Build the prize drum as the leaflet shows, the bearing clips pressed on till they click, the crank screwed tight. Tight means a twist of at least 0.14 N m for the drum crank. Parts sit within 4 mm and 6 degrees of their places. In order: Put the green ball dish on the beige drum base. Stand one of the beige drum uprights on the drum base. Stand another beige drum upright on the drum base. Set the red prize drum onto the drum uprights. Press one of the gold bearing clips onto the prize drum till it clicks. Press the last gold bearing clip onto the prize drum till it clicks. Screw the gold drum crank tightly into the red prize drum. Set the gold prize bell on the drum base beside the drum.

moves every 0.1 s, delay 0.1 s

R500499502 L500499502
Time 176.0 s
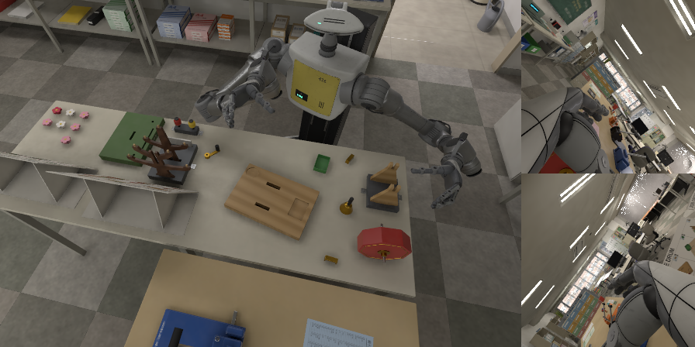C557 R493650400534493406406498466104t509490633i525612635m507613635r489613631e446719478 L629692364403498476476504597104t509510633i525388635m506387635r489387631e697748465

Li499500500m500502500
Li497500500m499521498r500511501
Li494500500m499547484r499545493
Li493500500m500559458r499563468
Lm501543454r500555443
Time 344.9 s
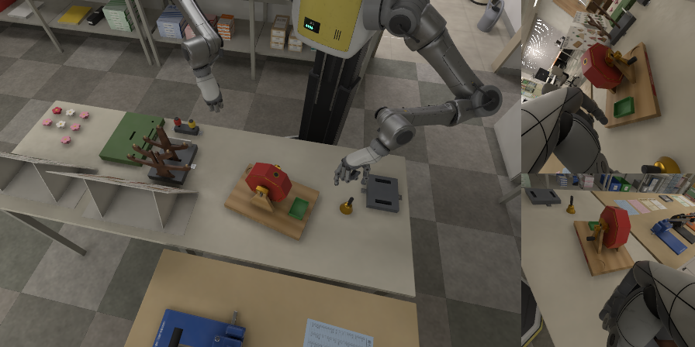C557 R458704465513596525526521406000t523548587i519552634m507547581r489543572e419612549 L580715382501593464600500503051t511496634i516403636m507453580r489456571e682669432

R470488522494524480500 L518524518485512500500
R469489522493522482500 L507521511490508501500
R470490521493520484500 L502511505
R473490519493517486500 L500503502499501500500
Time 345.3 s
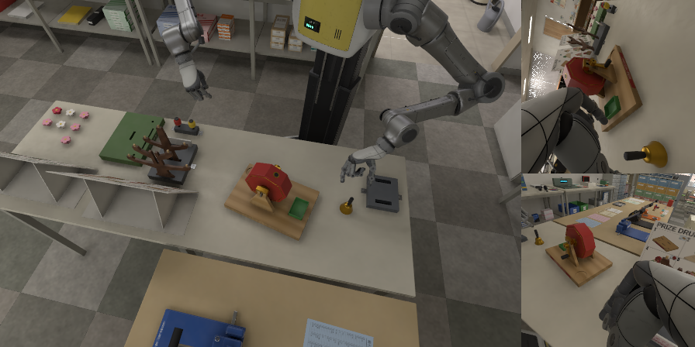C557 R446698474545589506497508400000t523548587i519552634m507547581r489543572e423606568 L586724388494585447599500488051t511496634i516403636m507453580r489456571e690668448

R478490517494514489500
R485492513495510493500
R494495507
hold
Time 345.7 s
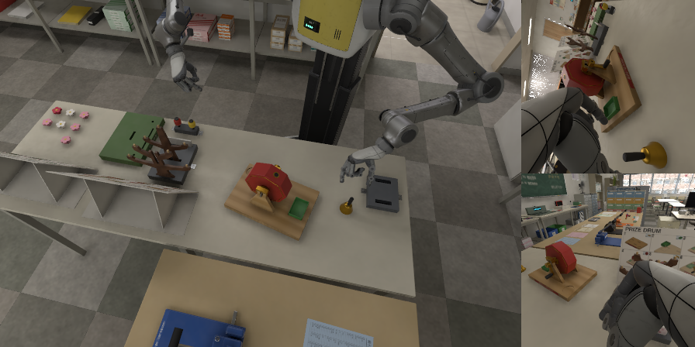C557 R438694479556582488479500402000t523548587i519552634m507547581r489543572e427604579 L586724388494585447599500487051t511496634i516403636m507453580r489456571e691669448

hold
hold
hold
R502500501
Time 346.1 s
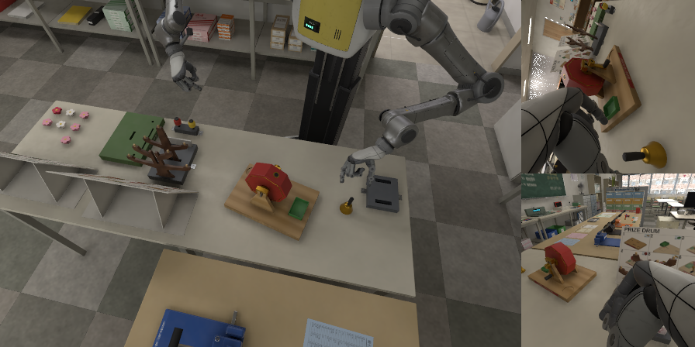C557 R438694479556582489479501402000t523548587i519552634m507547581r489543572e427604580 L586724387494585447599499487051t511496634i516403636m507453580r489456571e691669448

hold
R502499501
L501500500
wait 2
L499511493t501496500i500501500
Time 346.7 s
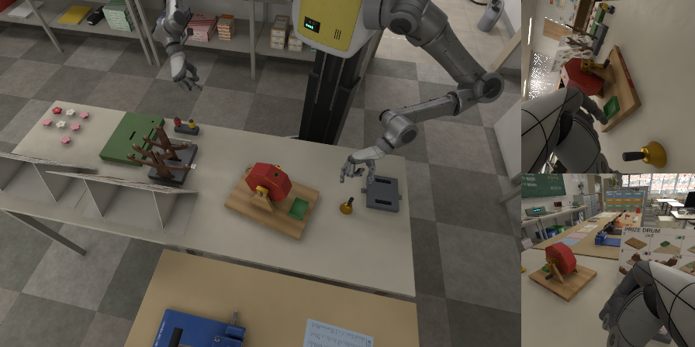C557 R438694479556582489479501402000t523548587i519552634m507547581r489543572e427604580 L586724387494585447599500487051t511496634i516403636m507453580r489456571e691669448

L498524485t501493500i500505499
L498530481t502490500i500508499
L498529481500499501500t502489500i500510500
L499525484t502489500i500511500
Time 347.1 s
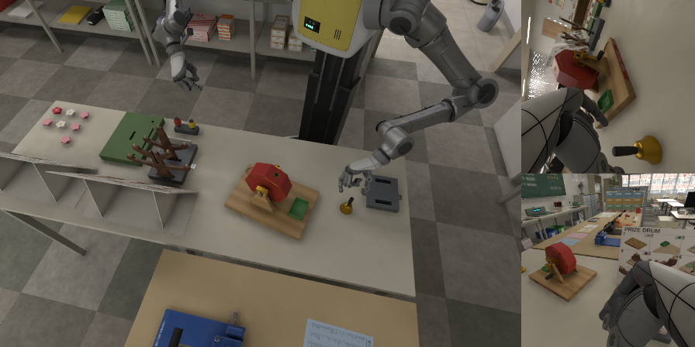C557 R438694479556582489479501402000t523548587i519552634m507547581r489543572e427604580 L585734381494585447599499487040t512488634i516409635m507453580r489456571e687672446

L500519489t502491500i500511500
L501509495t501492500i500511500
Lt501494500i500510500
Lt501494500i500504500
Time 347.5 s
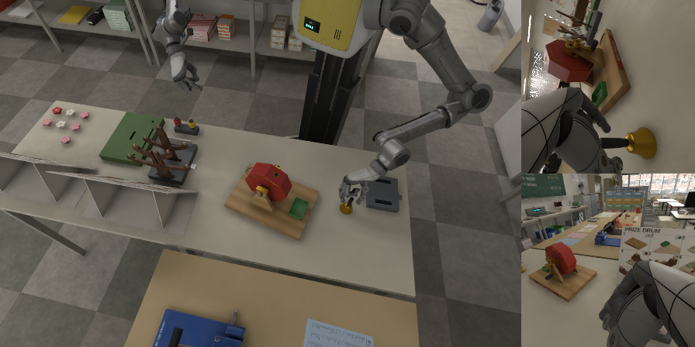C557 R438694479556582489479501402000t523548587i519552634m507547581r489543572e427603580 L585741377493585447599500488022t514477634i516422635m507453580r489456571e684676444

L500499501t500499500i500504500
Lt500498500
Lt500501500i500501500
Lt500494499i500506499m500500499r500500499
Lt500500501i500501500m499500500r500500501
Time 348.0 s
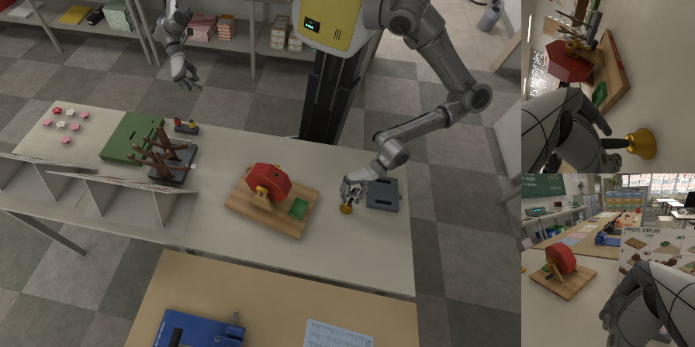C557 R438694479556582489479501402000t523548587i519552634m507547581r489543572e427604580 L584741377494585447599500488017t515473634i516427635m507453580r489456571e684676444

Lt500497500i500504500r500500501
Lt500498501i500503501r500500501
Lt501495500i500504500
Li500505500
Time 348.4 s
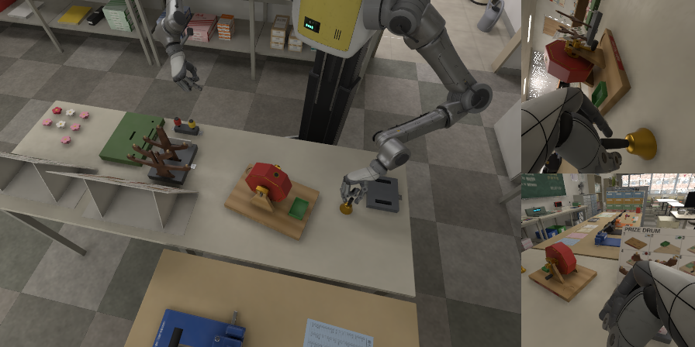C557 R438694479556582489479501402000t523548587i519552634m507547581r489543572e427604580 L584741377493585447599500488012t515470634i517431636m506454580r489456572e684676444

Lt501495500i501506500
Lt501496500
Lt501496500i501506500
Lt500499500i500503499
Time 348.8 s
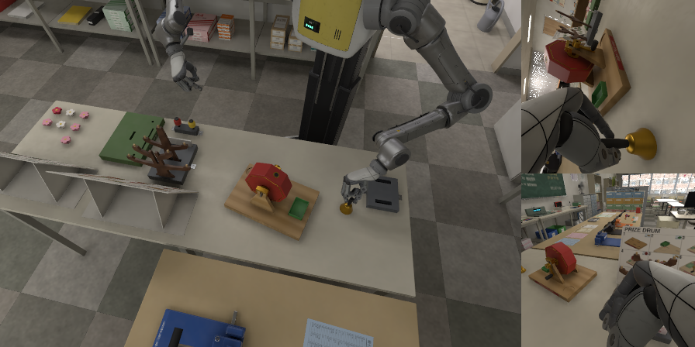C557 R438694479556582489479501402000t523548587i519552634m507547581r489543572e427604580 L584741377493585447599500488004t516465634i517436636m506453580r489456572e684676444

Lt501492498i501510497m500500498r500500498
Lt501485495i502515494m501500496r500500497
Lt502482493i503517493r500500497
L501498500t502483494m500500497r500500497
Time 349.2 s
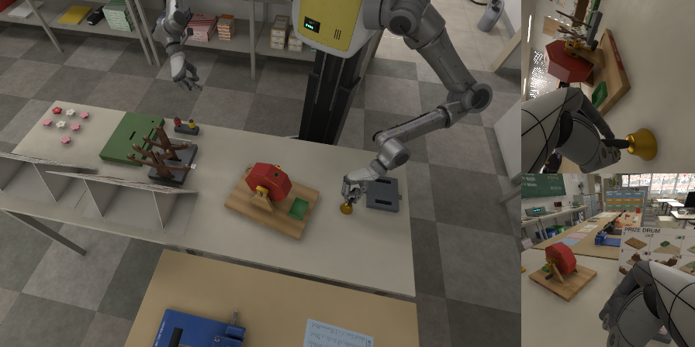C557 R438694479556582489479501402000t523548587i519552634m507547581r489543572e427604580 L584741377494585447599500488003t516465634i517438636m506453579r489456570e684676444

L501490501t502482494i503517493m500500497r500500497
L500478501t502482495m500500497r500500497
L498466500t502482495m500500497r500500497
L494457498t502482494i503517494m500500497r500500497e504485485
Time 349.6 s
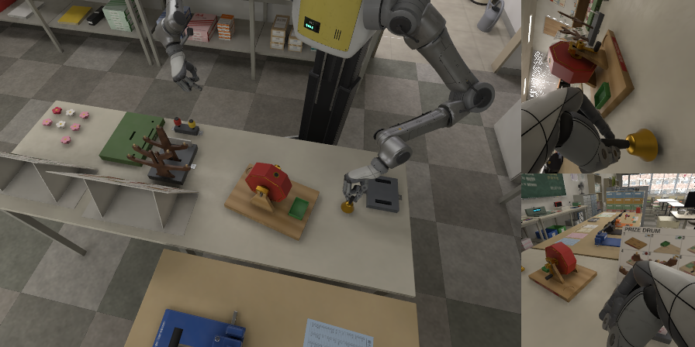C557 R438694479556582489479501402000t523548587i519552634m507547581r489543572e427604580 L584737377494585447599500488002t516464634i517439635m507453575r489456566e685674443

L484454496t502482494m500500497r500499497e497489479
L475453494t502482494m500500497r500499497e490493471
L473456494t502482494m500500497e486495469
L475462495t502482494m500499497r500499498e485497471
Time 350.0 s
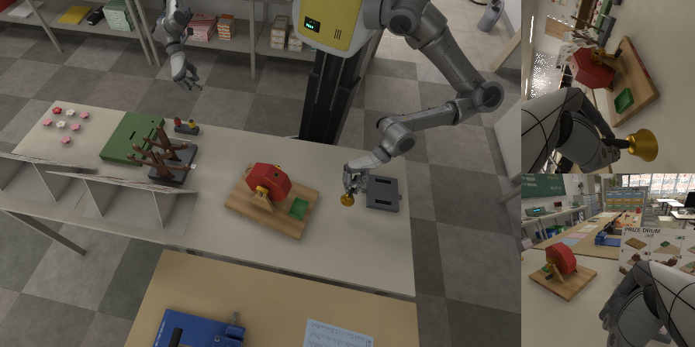C557 R438694479556582489479501402000t523548587i519552634m507547581r489543572e427603580 L578718375494584447599500488002t516464634i518439636m507453571r489456563e684669434

R501499501 L480469496t502482494e486496475
L485476497t502482494r500499499e488497480
L492486499t502482494m500499499r499499499e492498488
L498494500t502482494e496500495
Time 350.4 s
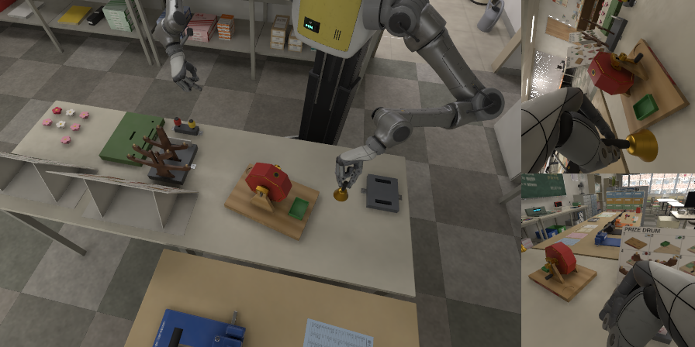C557 R438694479556582489480501402000t523548587i519552634m507547581r489543572e427603580 L569704373494585447599500488002t516464634i518438636m507452568r489454561e678667424

Lt502482494
Lt502482494
Lt502482494
Lt502482494
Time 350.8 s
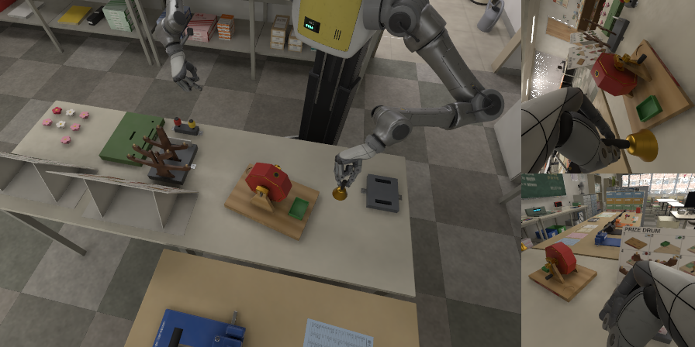C557 R438694479556582489479501402000t523548587i519552634m507547581r489543572e427604580 L568703373494585447599500488003t516464634i518438636m507451568r488454560e678667423

R501501501 L501501501t502482494
R501506501e499506497 L501506501t502482494e499507499
R501514501e499514498 L501514501t502482494e499515498
R501520500e499522498 L500521500t502482494e499522498
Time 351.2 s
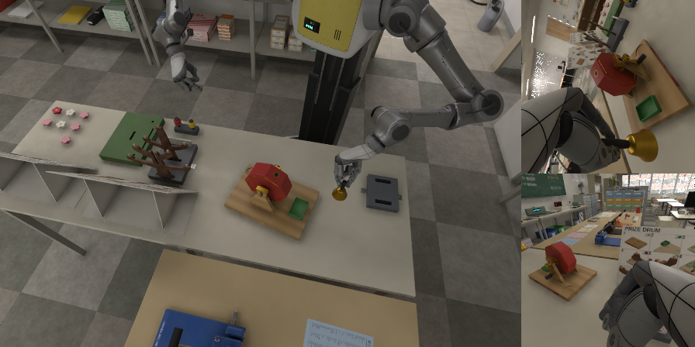C557 R438696479556582489479501402000t523548587i519552634m507547581r489543572e427604579 L568704373493585447599500488003t516464634i518438636m507451568r488454560e678668423

R501525500e499526498 L500525500t502482494e498525500
R501526501e498526498 L501526501t502482494e498525501
R501524501e499525498 L501523501t502482494e499523500
R501521501e499523499 L501521501t502482494e499522499
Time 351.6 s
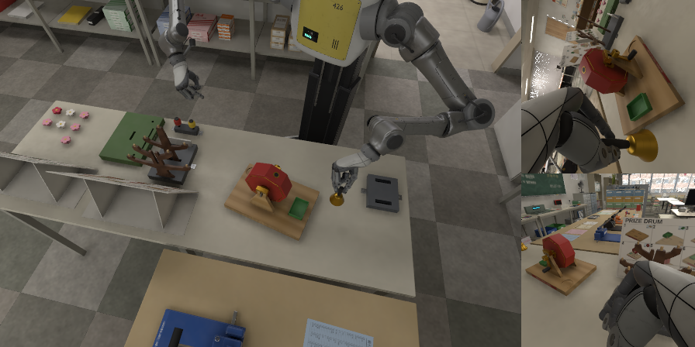C557 R438706479556582489479501402000t523548587i519552634m507547581r489543572e427614579 L568715373494585447599500488003t516464634i518438636m507451568r488454560e678678424

R501520501e499522499 L501520501t502482494e499522499
R500520501e499522499 L501520501t502482494e499522499
R500518500e500521499 L501518501t502482494e499520498
R501513500e501518501 L501513501t502482494e500517496
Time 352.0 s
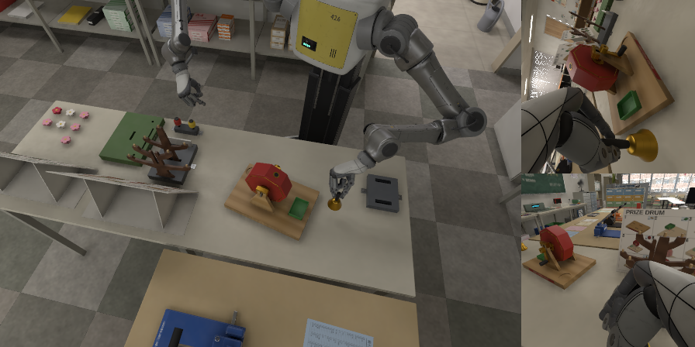C557 R438716479556582489479501402000t523548587i519552634m507547581r489543572e427624579 L568725373493585447599500488003t516464634i518438636m507451568r488454560e678688424

R501505501 Lt502482494e499509496
R501500501 Lt502482494
Lt502482494
Lt502482494
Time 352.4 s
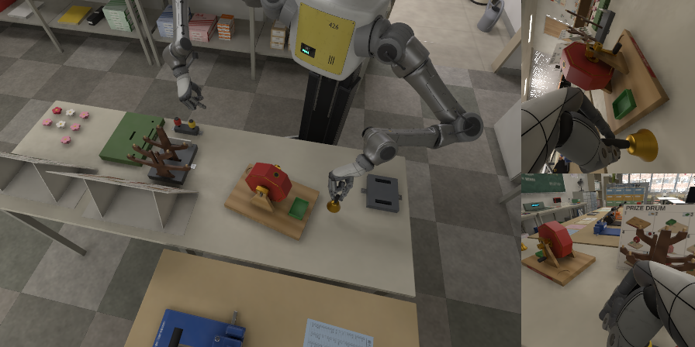C557 R438719479556582489479501402000t523548587i519552634m507547581r489543572e427628580 L568728373494584447599500488003t516464634i518438636m507451568r488454560e678692423

Lt502482494
L500498500t502482494
L499486497t502482494
L498472494t502482494
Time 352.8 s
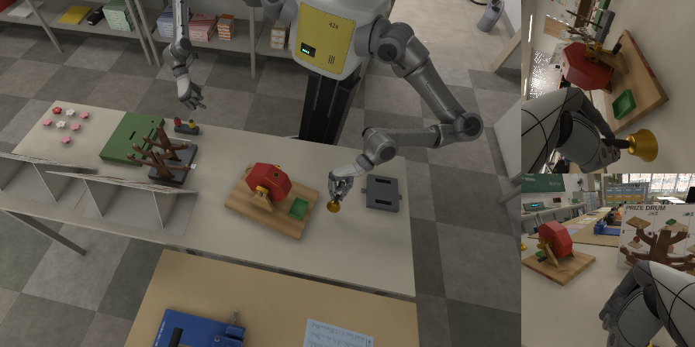C557 R438719479556582489479501402000t523548587i519552634m507547581r489543572e427628579 L568728373494585447599500488003t516464634i518438636m507451568r488454560e678692423

L495457489500499500500t502482494
L491446486t502482494
L487438484500499500500t502482494e486466464
L484435485500498500500t502482494
